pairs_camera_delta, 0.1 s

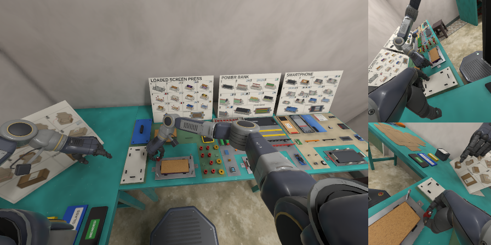R -141 192 658, 6 77 63, -92 29 -26, 4, tips 15 33 124, 16 60 125, 7 45 62, -10 43 56, -22 42 51. L -367 156 521, 0 65 76, -97 20 -17, 54, tips 15 0 124, 15 -94 125, 6 -44 74, -10 -40 66, -21 -40 59. Base. Camera 667, 0 -65 -76

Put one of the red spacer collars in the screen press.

R: position x=+0 y=+8 z=+9 rotation rx=+0.1 ry=+0.0 rz=+0.0 grip=-4 thumb thumb_x=+0 thumb_y=+4 thumb_z=-2 index index_x=+0 index_y=-4 index_z=-2 middle middle_x=+0 middle_y=+0 middle_z=+0 ring ring_x=+0 ring_y=+0 ring_z=+0 little little_x=+0 little_y=+0 little_z=+0 | L: position x=+0 y=+0 z=+0 grip=+1 index index_x=+0 index_y=+0 index_z=+0 middle middle_x=+0 middle_y=+0 middle_z=-1 ring ring_x=+0 ring_y=+0 ring_z=-1 little little_x=+0 little_y=+0 little_z=+0 | base forward=+0 left=+0 turn_left=+0.0
